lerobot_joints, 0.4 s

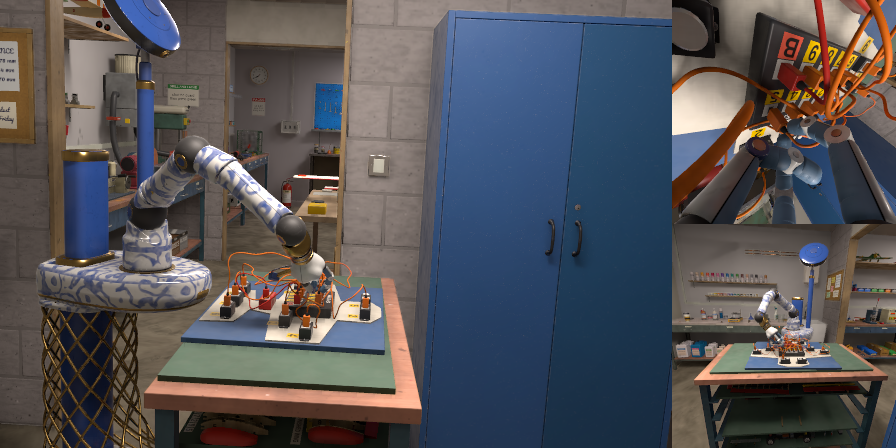R joints 34 52 28 81 22 60 -117, 597 17 103, 4 66 -75, -4 75 66, 20, tips 0 28 103, 11 6 144, -11 6 145. Torso joints 574. Base. Camera 1230 -1572 555, -34 93 -15, 93 35 4
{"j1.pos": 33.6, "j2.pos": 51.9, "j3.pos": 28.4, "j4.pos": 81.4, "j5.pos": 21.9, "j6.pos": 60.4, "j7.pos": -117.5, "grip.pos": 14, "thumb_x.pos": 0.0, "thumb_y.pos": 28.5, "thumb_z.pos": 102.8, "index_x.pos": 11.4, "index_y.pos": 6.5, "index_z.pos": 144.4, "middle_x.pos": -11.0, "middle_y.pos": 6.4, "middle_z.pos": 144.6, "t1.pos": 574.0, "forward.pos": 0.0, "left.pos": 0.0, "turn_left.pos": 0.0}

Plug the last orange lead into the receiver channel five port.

{"j1.pos": 33.6, "j2.pos": 51.9, "j3.pos": 28.4, "j4.pos": 81.3, "j5.pos": 21.9, "j6.pos": 60.4, "j7.pos": -117.5, "grip.pos": 0, "thumb_x.pos": 0.0, "thumb_y.pos": 28.5, "thumb_z.pos": 103.3, "index_x.pos": -3.9, "index_y.pos": -2.1, "index_z.pos": 133.3, "middle_x.pos": 4.4, "middle_y.pos": -2.1, "middle_z.pos": 133.6, "t1.pos": 574.0, "forward.pos": 0.0, "left.pos": -0.1, "turn_left.pos": 0.0}
